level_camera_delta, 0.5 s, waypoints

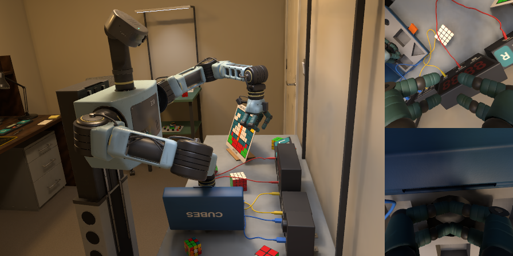R 9 686 992, 0 100 0, -98 0 18, 0, tips 19 -4 108, 19 6 108, -19 6 108, -19 -4 107. L 216 431 1166, 0 100 0, 72 0 69, 23, tips 19 19 109, 19 -20 109, -19 -19 109, -19 20 109. Base. Camera 701, -2 32 95, 100 8 0

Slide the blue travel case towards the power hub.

R546501486499509500500t500506496i500490491m500490492r500509493 L501500500500500500501t500500500i500500500m500500500r500500500 B500500500
